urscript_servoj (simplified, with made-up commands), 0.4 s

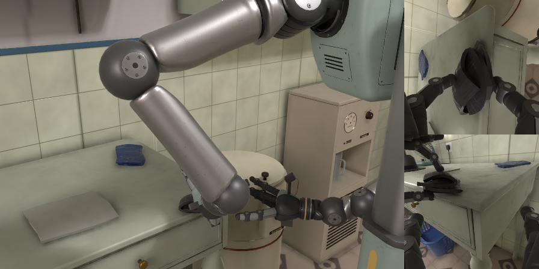R joints -10 9 -77 76 24 25 93, 225 237 840, 56 83 -1, 83 -56 0, 126, tips 0 -76 144, 23 102 130, 0 74 147, -23 103 129. L joints -23 77 -86 117 73 1 61, 212 362 876, 83 -18 -52, -55 -16 -82, 44, tips 0 34 145, 23 -100 132, 0 -28 147, -23 -102 129. Torso joints 847. Camera -634 701 1393, 87 -34 -34, -37 -93 0
right: servoj([-0.1673, 0.1490, -1.3505, 1.3284, 0.4105, 0.4347, 1.6158])
right: rq_move(0)
right: set_thumb([0.000, -0.076, 0.144])
right: set_index([0.023, 0.102, 0.130])
right: set_middle([0.000, 0.074, 0.147])
right: set_ring([-0.023, 0.103, 0.129])
left: servoj([-0.4072, 1.3517, -1.5043, 2.0373, 1.2802, 0.0123, 1.0614])
left: rq_move(167)
left: set_thumb([0.000, 0.034, 0.145])
left: set_index([0.023, -0.100, 0.132])
left: set_middle([0.000, -0.028, 0.147])
left: set_ring([-0.023, -0.102, 0.129])
set_torso([0.847])

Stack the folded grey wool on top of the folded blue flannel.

right: set_index([0.023, 0.104, 0.127])
right: set_ring([-0.023, 0.102, 0.129])
left: servoj([-0.4116, 1.3498, -1.5068, 2.0402, 1.2858, 0.0149, 1.0562])
left: rq_move(197)
left: set_thumb([0.000, 0.025, 0.145])
left: set_index([0.023, -0.103, 0.129])
left: set_middle([0.000, -0.020, 0.147])
